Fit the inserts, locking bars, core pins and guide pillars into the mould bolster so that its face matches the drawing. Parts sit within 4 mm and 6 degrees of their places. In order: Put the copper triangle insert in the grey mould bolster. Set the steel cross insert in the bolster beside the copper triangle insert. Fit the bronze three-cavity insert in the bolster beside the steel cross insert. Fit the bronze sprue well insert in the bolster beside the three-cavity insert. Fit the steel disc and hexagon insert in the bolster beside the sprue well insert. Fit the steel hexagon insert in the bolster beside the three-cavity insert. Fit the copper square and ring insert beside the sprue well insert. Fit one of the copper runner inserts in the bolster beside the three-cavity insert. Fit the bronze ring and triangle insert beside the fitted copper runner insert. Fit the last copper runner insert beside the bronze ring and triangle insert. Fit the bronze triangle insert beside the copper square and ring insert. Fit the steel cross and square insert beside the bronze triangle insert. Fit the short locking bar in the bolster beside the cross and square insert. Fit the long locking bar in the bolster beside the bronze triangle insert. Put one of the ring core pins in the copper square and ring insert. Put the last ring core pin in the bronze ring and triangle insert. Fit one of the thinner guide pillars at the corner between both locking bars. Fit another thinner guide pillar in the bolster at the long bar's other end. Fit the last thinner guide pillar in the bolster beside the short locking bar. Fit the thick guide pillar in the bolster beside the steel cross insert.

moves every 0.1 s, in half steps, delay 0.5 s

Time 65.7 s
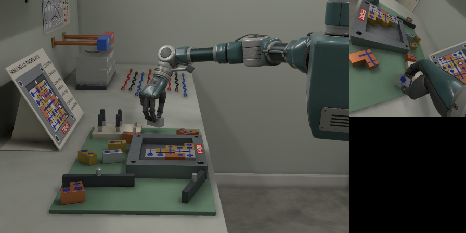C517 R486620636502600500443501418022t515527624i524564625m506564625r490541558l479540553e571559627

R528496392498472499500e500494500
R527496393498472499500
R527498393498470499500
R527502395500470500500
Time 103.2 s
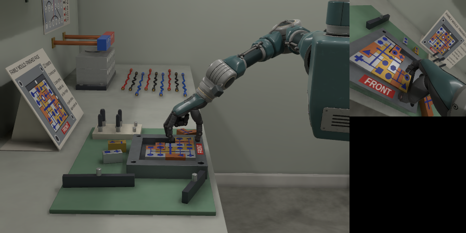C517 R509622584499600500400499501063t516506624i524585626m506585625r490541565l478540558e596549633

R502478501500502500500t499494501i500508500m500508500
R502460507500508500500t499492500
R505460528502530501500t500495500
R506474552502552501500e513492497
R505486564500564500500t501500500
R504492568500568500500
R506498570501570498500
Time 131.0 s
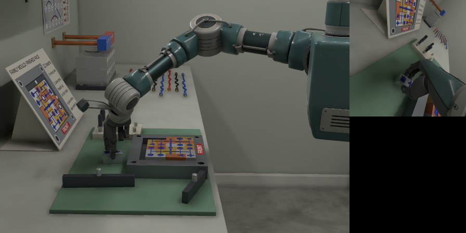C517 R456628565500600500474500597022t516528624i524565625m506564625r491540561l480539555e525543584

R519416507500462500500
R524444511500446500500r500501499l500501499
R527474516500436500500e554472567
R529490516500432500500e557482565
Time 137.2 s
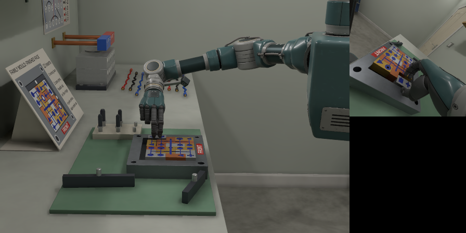C517 R489621588501595469498469405033t515522624i524570625m506570626r490543556l478542551e563562624

R500496506
R500496506t501504500
Rt500501500r500499501l501500501
Rt500499500r500499501l501499502
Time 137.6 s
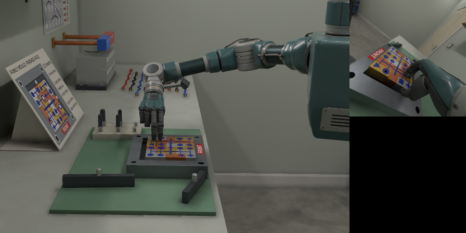C517 R489621584501595469498469405035t514521625i524570625m506571626r490542559l478541552e563563623

Rr500499503l501498503
Rr500499503
Rr500499503l500499503
hold
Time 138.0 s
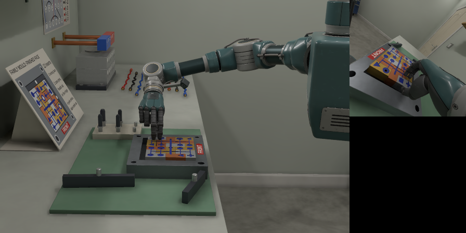C517 R488621585501595469498469405031t515525625i524570625m506571626r490542560l478541554e563563623

Rr500500502
R501496496
R501484496l501500501
R507472498
R532474498e529484516
R554490498e546486523
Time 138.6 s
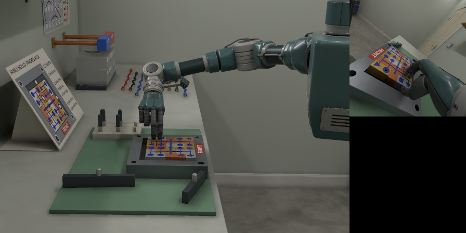C517 R488621585501595469498469405032t515523625i524570625m506571626r490540565l478539559e563563623

R552508500
R532520498499498502500
R511524497
R504518495
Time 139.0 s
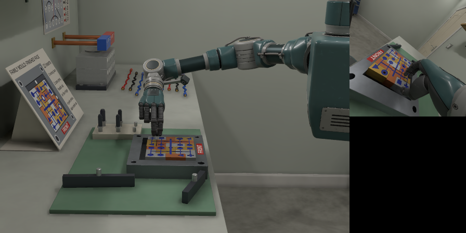C517 R489617585501595469498469405032t515523625i524570625m506571626r490540566l479539560e564562624

R501510488
R503502482
R502498484
R502498492t500502500
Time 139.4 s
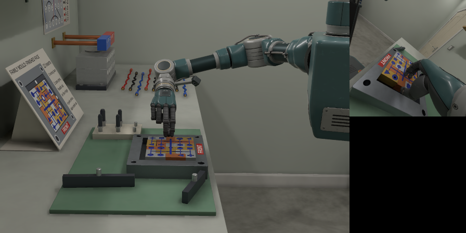C517 R498620585500595469499469405032t515523625i524570625m506571626r490540566l479539560e572561627

R501498502
R500498508t500504499
R500498506
R501498502t500501500
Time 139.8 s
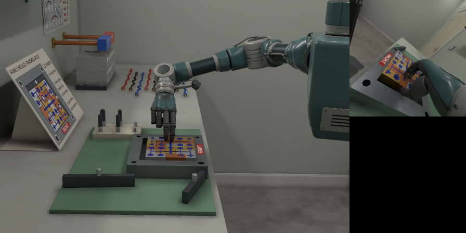C517 R498621583501595469499469405034t515521625i524570625m506571626r490540566l479539560e571562627

hold
hold
hold
R502478494t500497500i499503500m500502500
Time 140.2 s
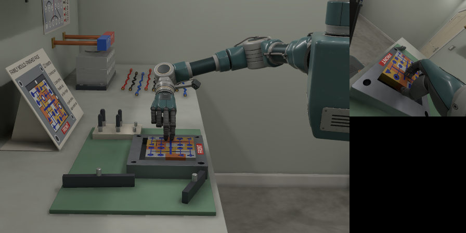C517 R498621584501595469499469405031t515524624i524570625m506571626r490540566l479539560e571562627

R504460487502496501500
R511458460507482504500
R520474429510466509500e475480493
R521486408512458510500
R522494404512456510500
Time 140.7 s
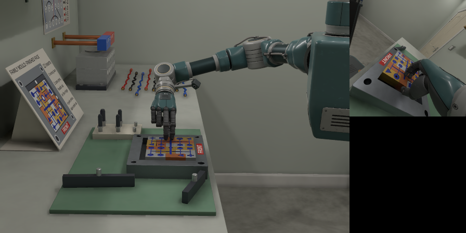C517 R498620584501595468499468405032t515524625i524570625m506571626r490540566l479539560e572561627

R522498404510454509500
R524500405510454507500
R525500403510454507500e437494464
R525500403511454505500e431492456
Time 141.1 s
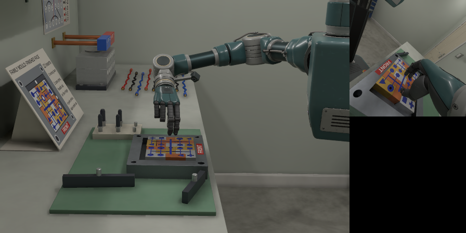C517 R500614575501596473516473405037t515521625i523573625m506572626r490540566l479539560e570559627

R524500405509452505500e427490449
R524502405510452503500e427494442
R522500404510454503500e424494431
R522502404510454503500e427496426
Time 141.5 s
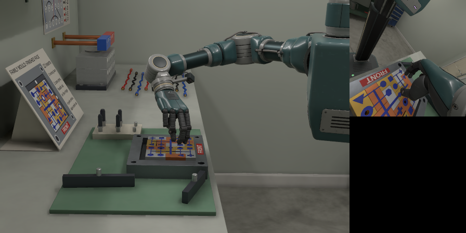C517 R504614556503598482547483413037t515521625i523573625m506572626r490540566l479539560e560558622

R523508409510456503500e428500416
R521518417510460501500e439508419
R515526440506472500500e457514436
R510532465502482499500e476514460
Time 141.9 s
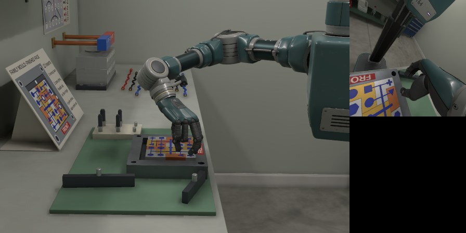C517 R509614535505599491576491436037t515521625i523573625m506572626r490540566l479539560e541555608

R506524487e490512483
hold
hold
hold
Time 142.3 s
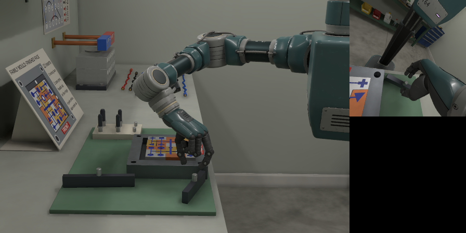C517 R513617519505600498590494458037t515521625i523573625m506572626r490540566l479539560e531555595

hold
R502514494499500502500t500506500i500495500m500494500
R500528492
R500536494t500506500m500494500
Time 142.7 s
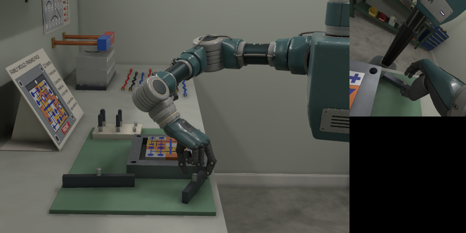C517 R514621517506600499592494462037t515521625i523573625m506572626r490540566l479539560e528557590

R499530496t500505500i500495500m500494500
R501520498t500505500i500495500m500494500
Rt500505500i500495500m500494500
R502500499t500505500i500495500m500494499
Rt500505500i500495500m500494500
